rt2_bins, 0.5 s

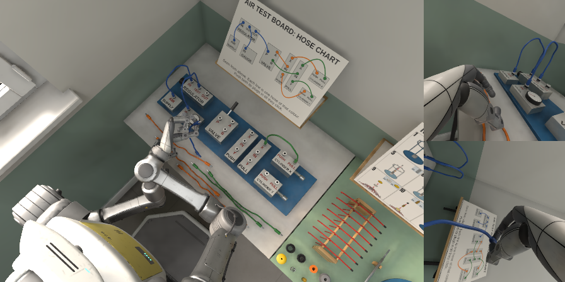R 551 105 1081, 81 -56 -15, 57 74 35, 0, tips 18 41 122, 19 64 124, 7 48 68, -11 47 60. L 468 233 785, 81 -7 -58, -15 -98 -9, 12, tips 16 -31 123, 18 -71 124, 6 -47 80, -11 -43 71. Base. Camera 329 -218 2036, 20 24 -95, 61 -79 -7

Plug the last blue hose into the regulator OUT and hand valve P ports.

0 141 161 168 122 146 129 255 128 128 128 128 128 128 128 128 128 128 128 128 131 117 131 111 124 142 226 128 128 128 128 128 128 128 128 128 128 128 128 128 128 128
